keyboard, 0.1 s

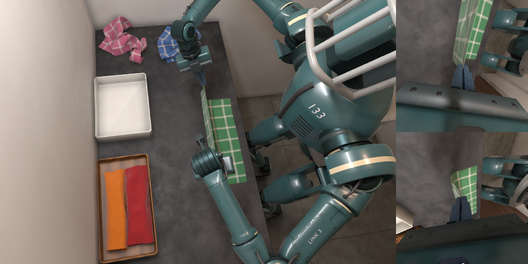R 71 914 619, 35 90 -26, 93 -31 20, 2. L 120 914 283, 27 95 17, 95 -30 13, 2. Camera 1063, 5 91 42, 100 -6 0

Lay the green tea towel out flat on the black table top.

R> a8 f7 s1 x2 L> a8 f5 s1 x2
